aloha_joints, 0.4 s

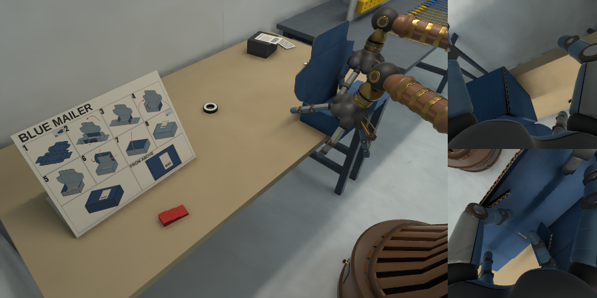R joints 15 3 -27 93 11 -92 14, 554 -97 52, 3 17 -98, 100 -1 3, 46, tips 0 -36 177, 132 0 168, -1 30 176, -125 0 173. L joints -22 -13 0 101 -14 -70 -42, 510 131 15, 37 9 -92, -37 93 -6, 170, tips 0 95 179, 146 0 158, 0 -95 179, -146 0 158. Torso joints 578. Base. Camera 129 984 748, 54 -51 -68, -69 -72 -1
[-0.390, -0.225, -0.008, 1.765, -0.250, -1.228, -0.731, 0.87, 0.000, 0.095, 0.179, 0.146, 0.000, 0.158, 0.000, -0.095, 0.179, -0.146, 0.000, 0.158, 0.257, 0.044, -0.477, 1.630, 0.184, -1.598, 0.243, 0.24, 0.000, -0.036, 0.177, 0.132, 0.000, 0.168, -0.001, 0.030, 0.176, -0.125, 0.000, 0.173, 0.578, 0.000, 0.000, 0.000]

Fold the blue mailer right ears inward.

[-0.399, -0.200, -0.022, 1.726, -0.292, -1.269, -0.719, 0.87, 0.000, 0.095, 0.179, 0.145, 0.000, 0.158, 0.010, -0.094, 0.180, -0.146, 0.000, 0.158, 0.199, 0.035, -0.411, 1.644, 0.176, -1.595, 0.234, 0.27, 0.000, -0.038, 0.178, 0.133, 0.000, 0.168, 0.000, 0.035, 0.178, -0.132, 0.000, 0.168, 0.578, 0.000, 0.000, 0.000]
